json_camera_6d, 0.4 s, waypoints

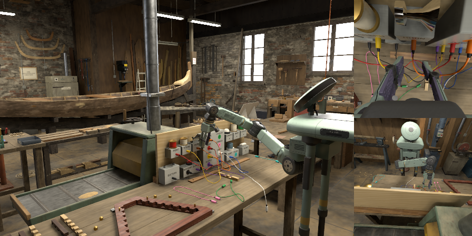R 185 171 1820, -16 94 31, 68 -12 72, 45. Base. Camera 698, -2 -99 -16
{"arm": {"position": [0.185, 0.171, 1.820], "rotation": [-0.711, -0.328, 0.622, 0.685, -0.124, 0.718], "gripper": 0.045}, "base": [0.000, 0.000, 0.000]}

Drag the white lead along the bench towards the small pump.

{"arm": {"position": [0.327, 0.220, 1.761], "rotation": [-0.552, -0.300, 0.778, 0.829, -0.097, 0.550], "gripper": 0.045}, "base": [0.000, 0.000, 0.000]}
